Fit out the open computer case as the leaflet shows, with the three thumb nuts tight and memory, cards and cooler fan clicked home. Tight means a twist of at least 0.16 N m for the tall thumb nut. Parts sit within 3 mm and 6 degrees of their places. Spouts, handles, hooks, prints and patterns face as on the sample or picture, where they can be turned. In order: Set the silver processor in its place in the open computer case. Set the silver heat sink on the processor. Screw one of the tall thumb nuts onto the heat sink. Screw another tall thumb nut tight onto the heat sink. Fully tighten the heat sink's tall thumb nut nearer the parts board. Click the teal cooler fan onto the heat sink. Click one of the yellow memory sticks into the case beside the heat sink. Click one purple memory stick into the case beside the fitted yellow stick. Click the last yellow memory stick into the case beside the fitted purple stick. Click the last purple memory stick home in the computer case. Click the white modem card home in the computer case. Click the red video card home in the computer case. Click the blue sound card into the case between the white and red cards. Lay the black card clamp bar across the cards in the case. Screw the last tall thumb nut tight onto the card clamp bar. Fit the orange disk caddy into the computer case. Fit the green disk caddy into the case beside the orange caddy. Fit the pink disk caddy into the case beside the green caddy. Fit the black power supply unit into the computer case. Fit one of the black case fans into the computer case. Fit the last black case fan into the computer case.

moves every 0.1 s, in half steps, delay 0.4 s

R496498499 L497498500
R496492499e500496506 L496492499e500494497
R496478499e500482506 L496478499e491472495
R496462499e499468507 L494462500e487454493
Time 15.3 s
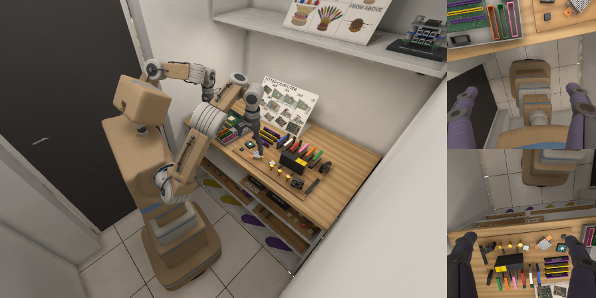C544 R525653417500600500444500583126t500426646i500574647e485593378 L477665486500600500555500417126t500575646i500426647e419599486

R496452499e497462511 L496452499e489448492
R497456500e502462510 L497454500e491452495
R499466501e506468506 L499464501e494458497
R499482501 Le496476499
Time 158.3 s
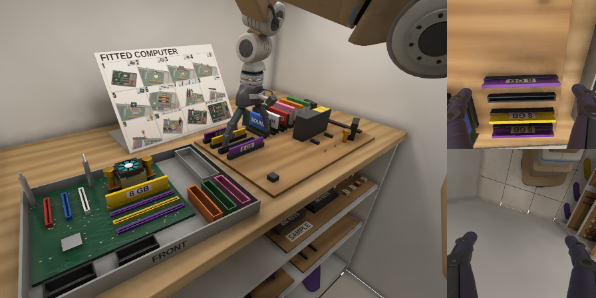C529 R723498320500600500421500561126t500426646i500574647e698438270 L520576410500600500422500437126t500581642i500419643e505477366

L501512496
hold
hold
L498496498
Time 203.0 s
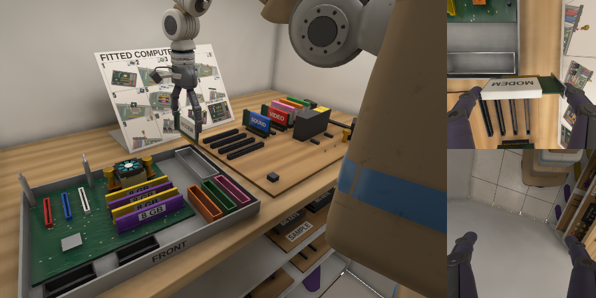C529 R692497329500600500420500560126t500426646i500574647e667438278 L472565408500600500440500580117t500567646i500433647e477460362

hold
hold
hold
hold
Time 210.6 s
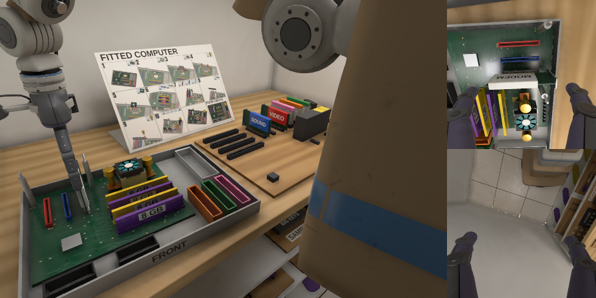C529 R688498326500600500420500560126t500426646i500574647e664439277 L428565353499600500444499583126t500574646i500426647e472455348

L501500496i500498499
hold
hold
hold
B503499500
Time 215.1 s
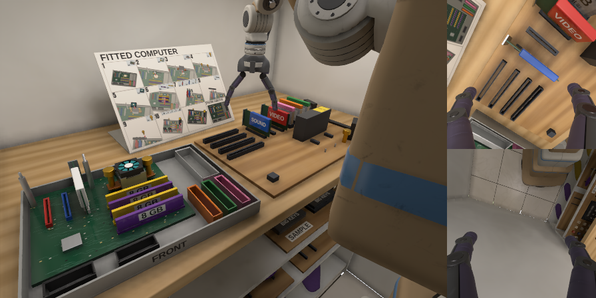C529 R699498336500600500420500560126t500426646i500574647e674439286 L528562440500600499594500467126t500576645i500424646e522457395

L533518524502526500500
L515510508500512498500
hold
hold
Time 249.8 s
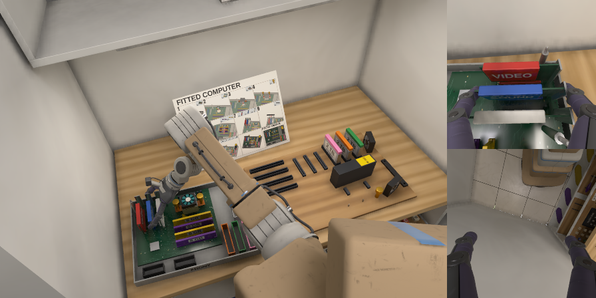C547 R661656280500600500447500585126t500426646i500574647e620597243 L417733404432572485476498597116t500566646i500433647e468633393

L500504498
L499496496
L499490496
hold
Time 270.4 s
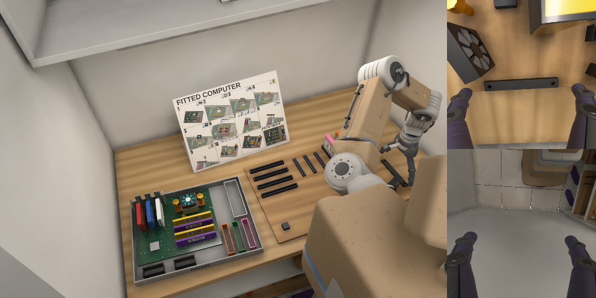C547 R691656275500600500470500595126t500426646i500574647e642597249 L636740440499600500472500596126t500581643i500419643e593633431

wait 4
L499508498502498499500
L502520499502496499500
L502524499
L501520497
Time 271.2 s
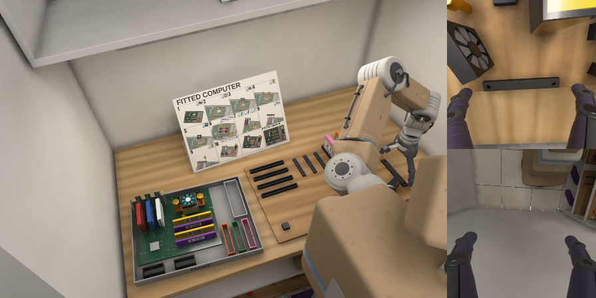C547 R691656275500600500470500595126t500426646i500574647e642597249 L636740440500600500472500596126t500581643i500419643e593633431

L498510496
hold
hold
hold
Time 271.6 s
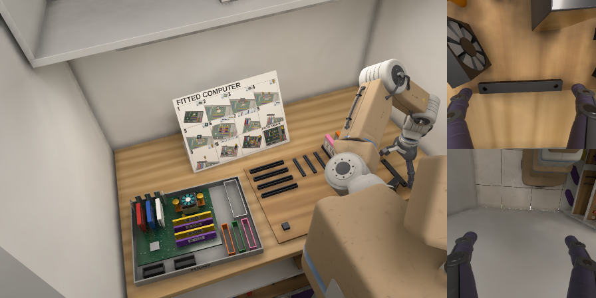C547 R691656275500600500470500595126t500426646i500574647e642597249 L637745440500600500470500595126t500581643i500419643e595637432

Lt500491503i500506503
hold
Lt500494503
Lt500500501i500505502
hold
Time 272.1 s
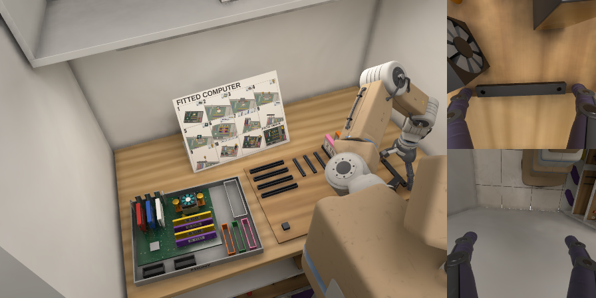C547 R691656275500600500470500595126t500426646i500574647e642597249 L637746440500600500470500596126t500581643i500419643e595637432

Lt500498500i500504501
Lt500496500i500506501
Lt500495500i500507501
Lt500498501i500503502
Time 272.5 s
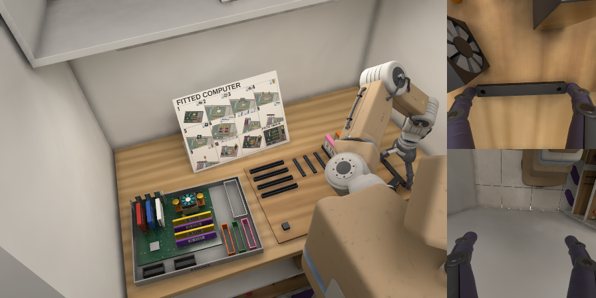C547 R691656275500600500470500595126t500426646i500574647e642597249 L637746440500600501470500596126t500574646i500425646e595637432

Lt500491504i500515505
Lt500482505i500529506
Lt500476505i500538506
L497496497i500536505
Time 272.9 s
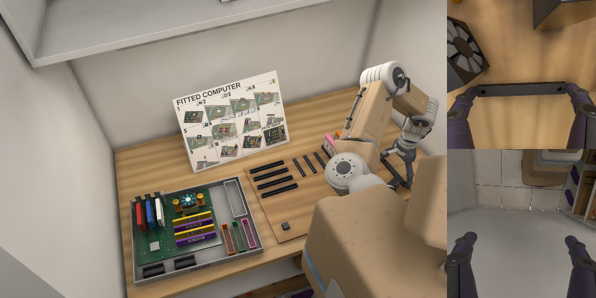C547 R691656275500600500470500595126t500426646i500574647e642597249 L637746440500600500470500596126t500573645i500427645e595637432

L497484499i500536505
L495466498
L484434498500496500500
L471412499500494500500
L453406502500490500500
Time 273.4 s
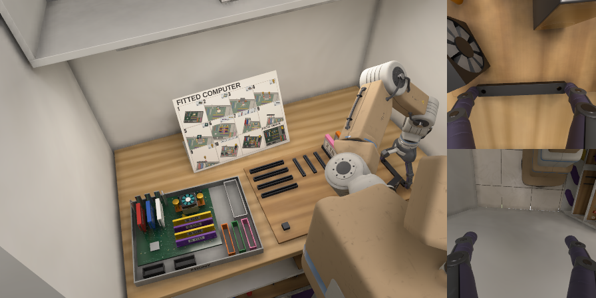C547 R691656275500600500470500595126t500426646i500574647e642597249 L636745440500600500470500595126t500571647i500429647e594636432

L435416505500486500500
L415436509501482502500
L398456509499478503500
L389474509499474503500
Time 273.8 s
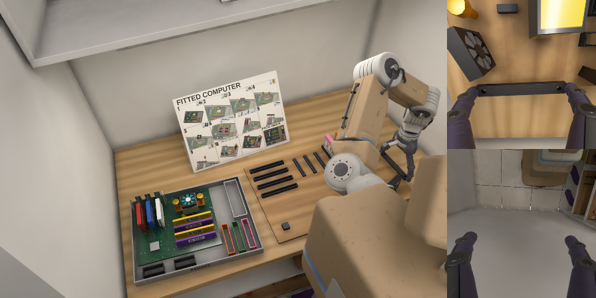C547 R691656275500600500470500595126t500426646i500574647e642597249 L632731441501600501467500594126t500571647i500429647e584626432

L385488510501474502500
L387492509501476502500e398518499
L385494508501476502500e405496478
L385494508500476504500e417480465
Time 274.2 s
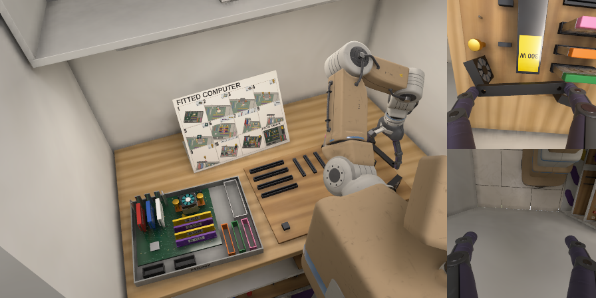C547 R691656275500600500470500595126t500426646i500574647e642597249 L613719443501600500454500589126t500571647i500429647e560625435

L385494508500474504500e424474456
L383492509501474502500
L383492509501474502500e429482447
L385494508501474502500e436490449
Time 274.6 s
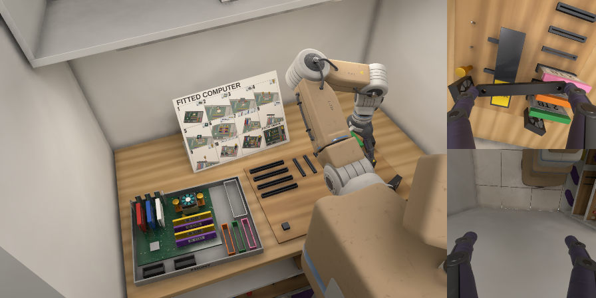C547 R691656275500600500470500595126t500426646i500574647e642597249 L589718445501600500439500579126t500571647i500429647e538626432

L385494508501474502500
L385494510501476502500
L389492509499476503500
L387492509501476502500
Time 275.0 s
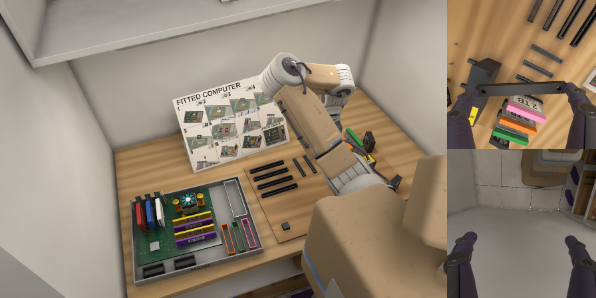C547 R691656275500600500470500595126t500426646i500574647e642597249 L564717448500600500425500566126t500571647i500429647e521621419

L385494510501476502500
L386494508501476502500
L389494509501474502500
L387496509501474502500
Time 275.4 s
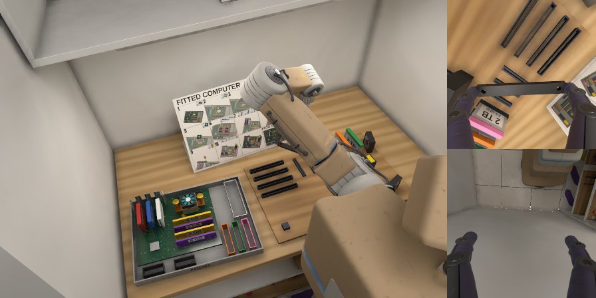C547 R691656275500600500470500595126t500426646i500574647e642597249 L540716450500600500414500550126t500571647i500429647e512619408

L387500509501476502500
L385502510501476502500
L389504509501476502500
L389506509501476502500
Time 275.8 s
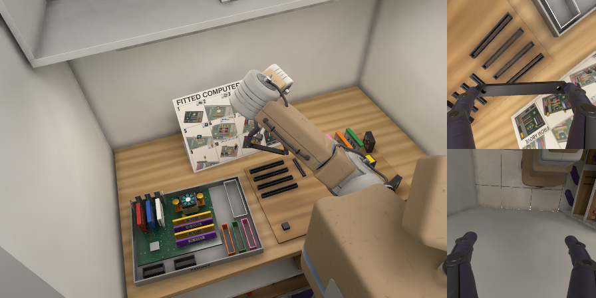C547 R691656275500600500470500595126t500426646i500574647e642597249 L515716453500600500406500533126t500571647i500429647e508620403

L392506510501476502500
L412504508501480502500
L438502506501486502500
L465500504501492502500
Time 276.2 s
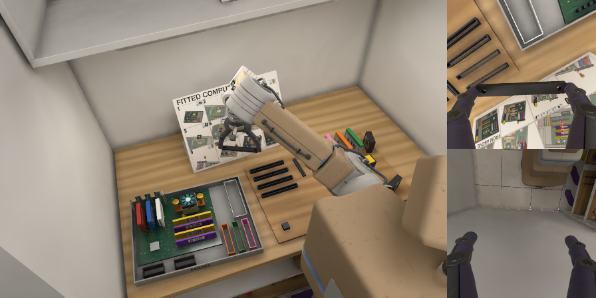C547 R691656275500600500470500595126t500426646i500574647e642597249 L491717455500600500401500515126t500571647i500429647e506625406

hold
L499498498
L501498497501500502500
hold
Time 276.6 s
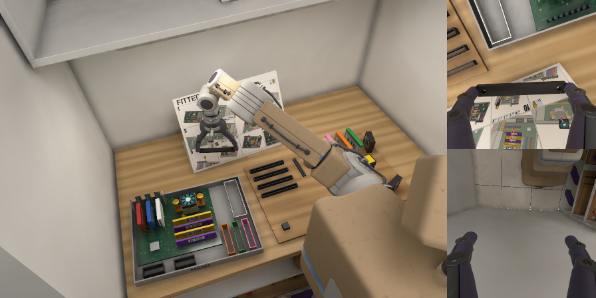C547 R691656275500600500470500595126t500426646i500574647e642597249 L473718457500600500400500502126t500571647i500429647e507632412

hold
L498496496 B499500501
B492499510
B479498527
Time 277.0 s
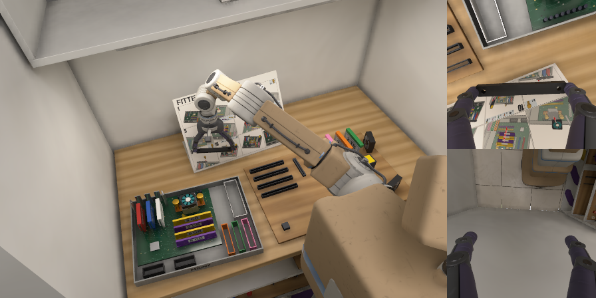C547 R691656275500600500470500595126t500426646i500574647e642597249 L473719457499600500400499502126t500571647i500429647e507632411

B467497544
B458496556
B455496558
B459496554
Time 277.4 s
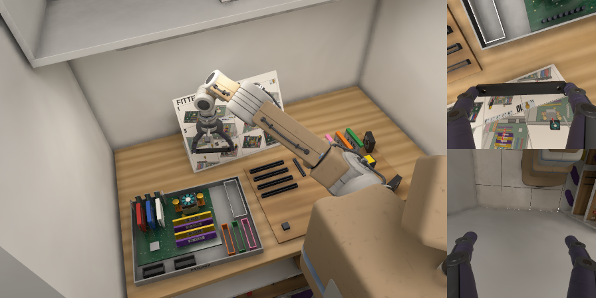C547 R690657277499600500468500595126t500426646i500574647e640597249 L468718454499600500400499500126t500571647i500429647e499632407

B467497544
B480498526
hold
hold
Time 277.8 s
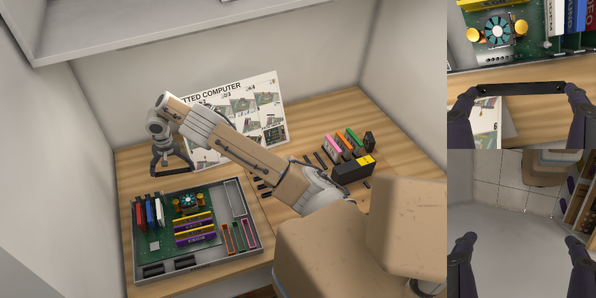C547 R675656287500600500453500588126t500426646i500574647e632597253 L427719426499600500401499483126t500571647i500429647e466631385

hold
hold
hold
hold
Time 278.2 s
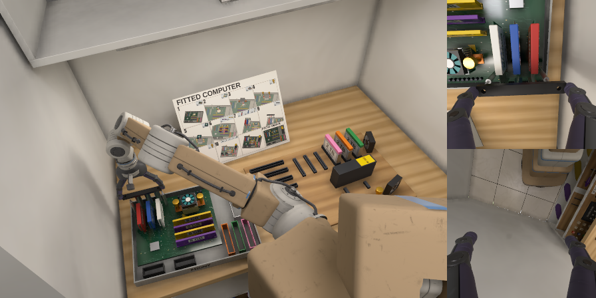C547 R669656290500600500447500585126t500426646i500574647e629597254 L413718413499600500403499477126t500571647i500429647e457631377

hold
hold
L502502498
L504506499
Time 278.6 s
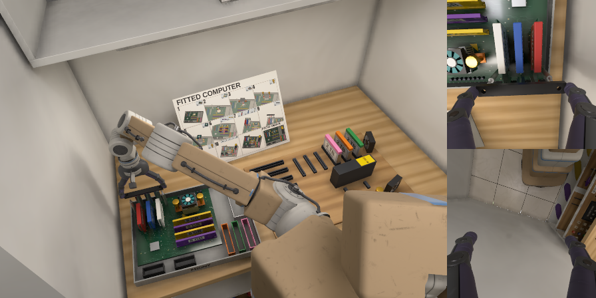C547 R670656291500600500447500585126t500426646i500574647e629597254 L413719413499600500403499477126t500571647i500429647e457631378

hold
hold
hold
L497504496
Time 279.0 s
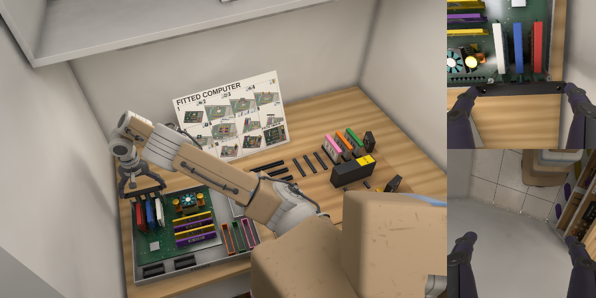C547 R670656291500600500447500585126t500426646i500574647e629597254 L414719414499600500403499477126t500571647i500429647e457632378

L497512494
L499516496
L500516498500502500500
L500518498
L500518498
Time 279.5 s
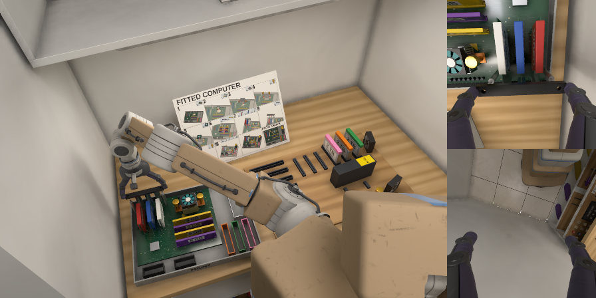C547 R670656291500600500447500585126t500426646i500574647e629597254 L414721414499600500403499477126t500571647i500429647e457633378

L499514496
L499508496
hold
hold
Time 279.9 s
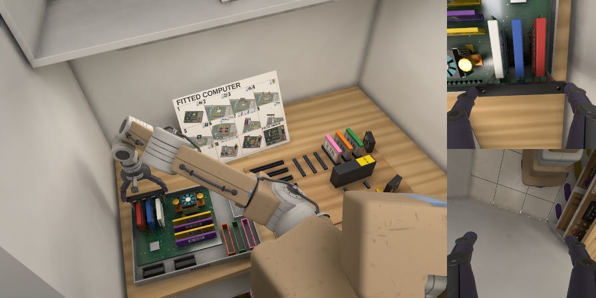C547 R670656291500600500447500585126t500426646i500574647e629597254 L414725414499600500403499478126t500571647i500429647e456636378

hold
L500500498t500483504i500528505
Lt500494502i500509503
Lt500501500i500499500
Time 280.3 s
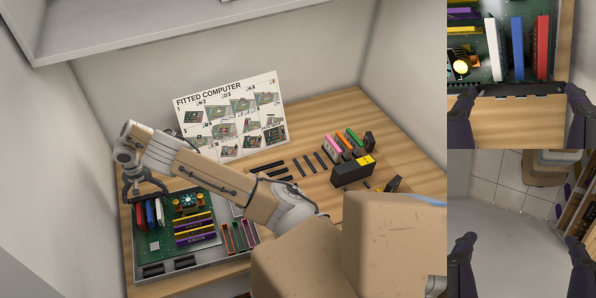C547 R670656291500600500447500585126t500426646i500574647e629597254 L414727414499600500403499478126t500571647i500429647e456636378

Lt500503500i500497500
Lt500505499i500495499
Lt500506497i500495497
Li500497498
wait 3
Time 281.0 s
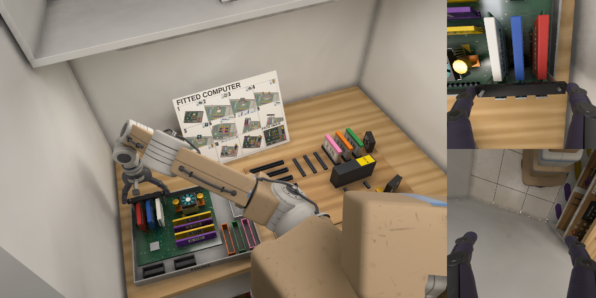C547 R670656291500600500447500585126t500426646i500574647e629597254 L414727414499600500403499478126t500576646i500424646e456637378

hold
Lt500499500
L499494496
L499482496
L502470498
L502464498500500498500
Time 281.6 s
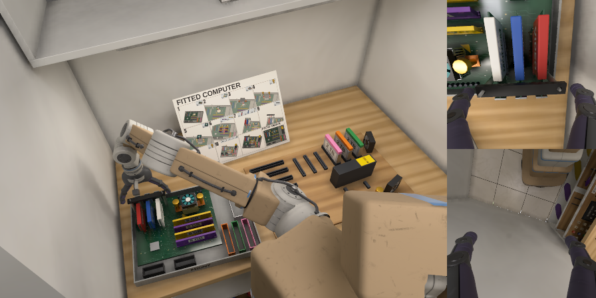C547 R670656291500600500447500585126t500426646i500574647e629597254 L414727414499600500403499478126t500579643i500422644e456637378

L500466498
L500478498
hold
hold
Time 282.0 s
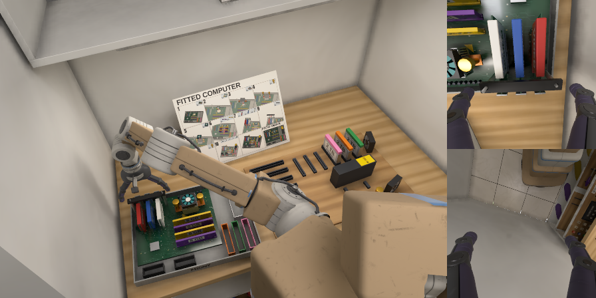C547 R670656291500600500447500585126t500426646i500574647e629597254 L414722414499600500403499478126t500579643i500422644e457634378

hold
hold
Le496510501
Lt500497502i500502501
L518488498502504500500t500487503i500511503e494502489
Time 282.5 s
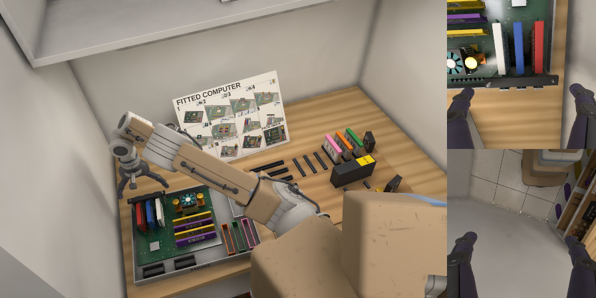C547 R670656291500600500447500585126t500426646i500574647e629597254 L414720414500600500403500478126t500579643i500422644e457632378

L544474496500510500500i500511502e498480470
L574472496500518500500t500491501i500510501
L597480499500524498500t500492500i500513500
L605490500500526498500t500493500i500512500
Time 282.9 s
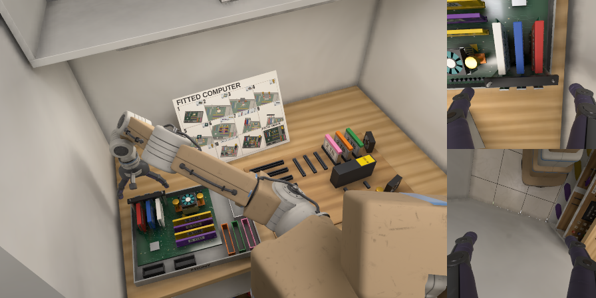C547 R670656291500600500447500585126t500426646i500574647e629597254 L415719414500600500402500479126t500574645i500425645e456633377

L609498501500528498500t500494500i500512500e479528465
L609500501500528498500t500495500i500512500e466566472
L605500500500528498500t500494500i500512500e482540490
L607500499500528498500t500493500i500512500e505490507
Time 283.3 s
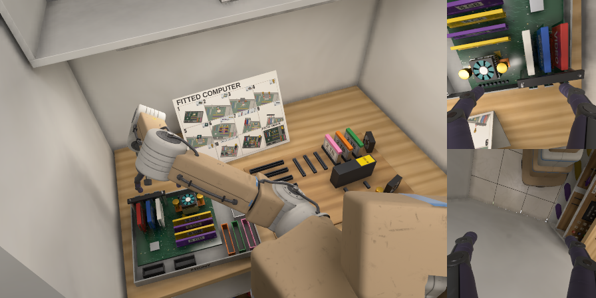C547 R670656291500600500447500585126t500426646i500574647e629597254 L434715414499600500400499495103t500561646i500441646e457626367

L611498499499528496500t500492500i500512500e519460520
L615500498497528496500t500492500i500512500e521464531
L613502498497528496500t500492500i500512500
L613502498499528496500t500492500i500512500
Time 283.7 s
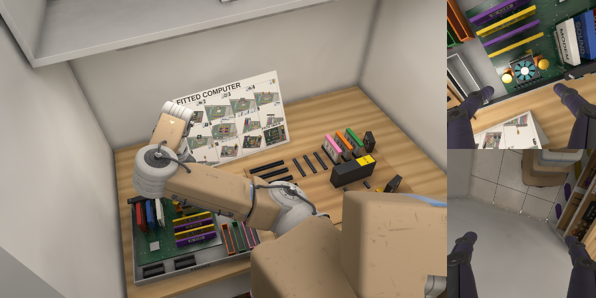C547 R670656291500600500447500585126t500426646i500574647e629597254 L457715415498600501401498516082t500554646i500455646e453632363

L611502499499528496500t500492500i500505500
L613500498499528496500t500490500i500505500
L611500501500528498500t500488500i500503500e541488575
L611500501500528498500t500488500e551486580
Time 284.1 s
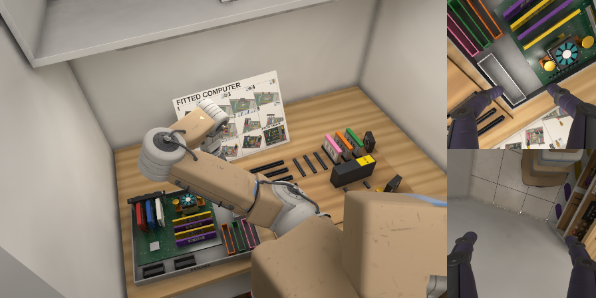C547 R670656291500600500447500585126t500426646i500574647e629597254 L482716415499600500407499537058t500544646i500469647e457627371

L613500498498528498500t500495499i500509498e562490584
L609500499499528496500t500496500i500501500e566502580
L607502499500528498500e576506580
L609502499500528498500e587502577
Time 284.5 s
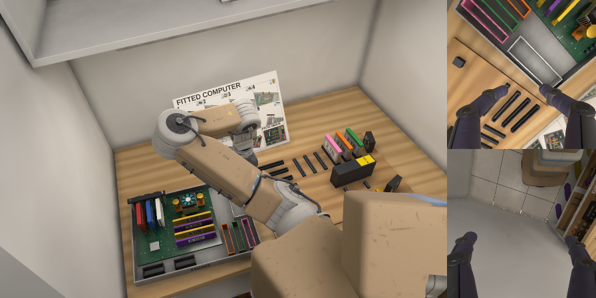C547 R670656291500600500447500585126t500426646i500574647e629597254 L506716416499600501417499556040t500530646i500473647e465626387

L605504499500526498500e594498564
L607506499502526498500e600492553
L611508499501528496500e609488541
L609508501499528496500e613482527
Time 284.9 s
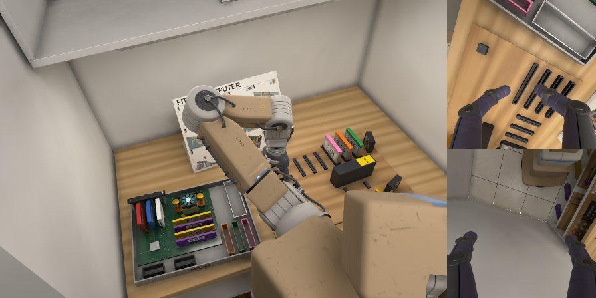C547 R670656291500600500447500585126t500426646i500574647e629597254 L530717416499600500431499572035t500526646i500475646e482625405

L609510501500528498500e619480514
L597510499502524498500
L579508499501520496500
L552502499501514496500
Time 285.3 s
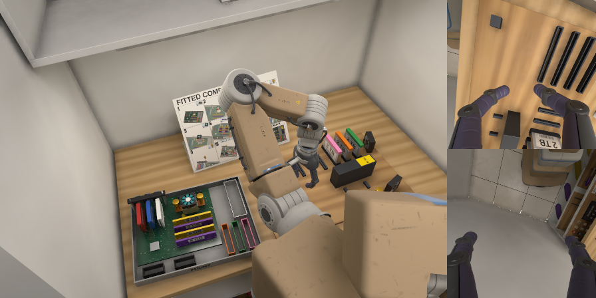C547 R670656291500600500447500585126t500426646i500574647e629597253 L553720416499600500447500585035t500526646i500475646e506622414

L522498499
L504496499500502498500
hold
hold
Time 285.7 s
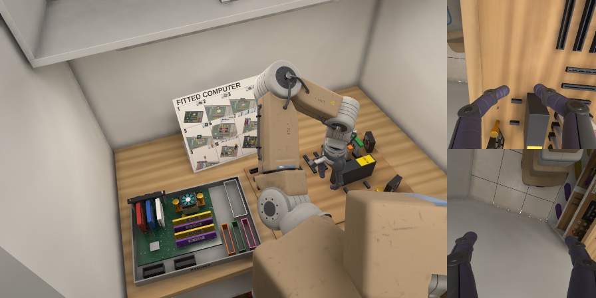C547 R670656291500600500447500585126t500426646i500574647e629597254 L570722416500600500459500591035t500526646i500475646e524620414

B501500496
B506501482
B512502464
B518503449
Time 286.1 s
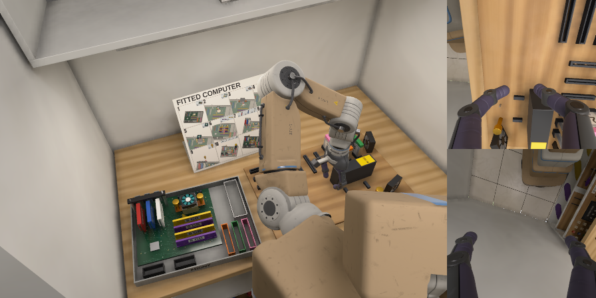C547 R670656291500600500447500585126t500426646i500574647e629597254 L571722417500600499460501592035t500526646i500475646e525620414

B521503442
B521503440
B518503447
B513502461
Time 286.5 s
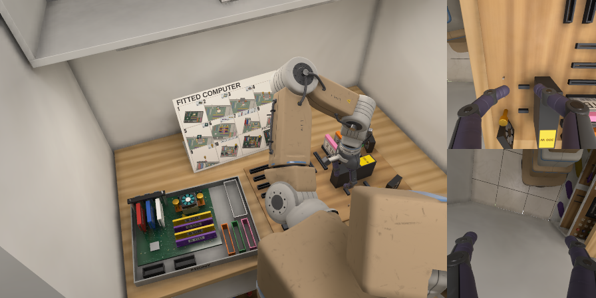C547 R673656283500600500455500589126t500426646i500574647e629597250 L586722417500600499469501595035t500526646i500475646e541620419

B508501478
hold
hold
hold
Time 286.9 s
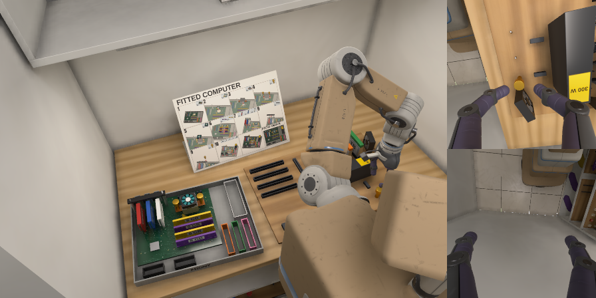C547 R677656269500600500470500595126t500426646i500574647e628597243 L612722415500600499484501599035t500526646i500475646e566620424

hold
hold
hold
hold
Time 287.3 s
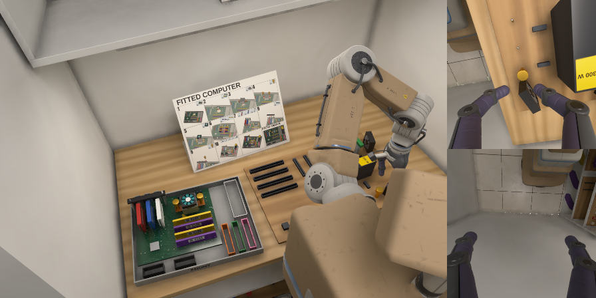C547 R677656268500600500471500596126t500426646i500574647e628597242 L614722415500600499486501599035t500526646i500475646e569620425

L497500497
L493518499
L491536499
L494538501502500499500
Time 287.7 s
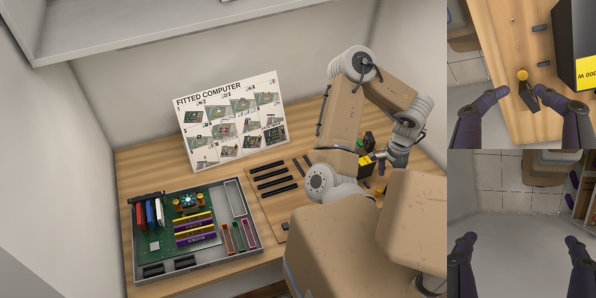C547 R677656268500600500471500596126t500426646i500574647e628597243 L614722415500600499486501599035t500526646i500475646e569620425

L496530500
L497516497
L498502496500500500500
hold
